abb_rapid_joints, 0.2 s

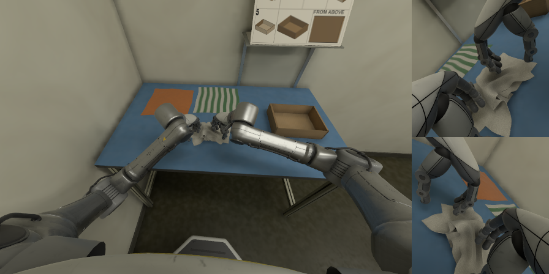R joints 48 35 -62 109 32 -65 44, 630 -16 856, 4 3 -100, 81 58 4, 49, tips 13 18 134, 26 83 136, 6 82 136, -11 83 131. L joints 26 22 -32 115 20 -85 25, 611 111 851, 2 -1 -100, -91 40 -2, 49, tips 13 -19 134, 24 -83 135, 6 -83 136, -12 -84 132. Torso joints 721. Base. Head 5 50. Camera 132 7 1415, 64 6 -77, 9 -100 0
T_ROB_R: MoveAbsJ [48.2,34.8,-62.0,109.1,31.9,-65.2,44.5], vmax, fine, tool0;
T_ROB_R: g_MoveTo 48.9;
T_ROB_R: Set_thumb [13.2,17.9,133.8];
T_ROB_R: Set_index [25.7,83.5,135.9];
T_ROB_R: Set_middle [6.4,82.4,135.7];
T_ROB_R: Set_ring [-11.4,83.3,131.5];
T_ROB_L: MoveAbsJ [25.8,22.2,-32.1,114.8,20.3,-85.0,24.9], vmax, fine, tool0;
T_ROB_L: g_MoveTo 48.6;
T_ROB_L: Set_thumb [13.4,-18.5,133.6];
T_ROB_L: Set_index [24.5,-83.3,135.2];
T_ROB_L: Set_middle [6.1,-83.3,135.6];
T_ROB_L: Set_ring [-11.6,-84.4,131.6];
Set_torso [720.8];
Set_base [0.0,0.0,0.0];
Set_head [4.9,49.9];

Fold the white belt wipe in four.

T_ROB_R: MoveAbsJ [48.8,35.0,-62.4,108.2,34.2,-62.0,40.6], vmax, fine, tool0;
T_ROB_R: g_MoveTo 47.7;
T_ROB_R: Set_thumb [13.2,18.4,134.0];
T_ROB_R: Set_index [24.7,82.5,134.9];
T_ROB_R: Set_middle [6.4,82.5,135.7];
T_ROB_R: Set_ring [-11.3,83.4,131.4];
T_ROB_L: Set_thumb [13.0,-18.3,133.6];
T_ROB_L: Set_index [24.5,-83.4,135.1];
T_ROB_L: Set_middle [6.1,-83.0,135.5];
T_ROB_L: Set_ring [-11.5,-84.6,131.6];
Set_base [0.0,-0.1,0.0];
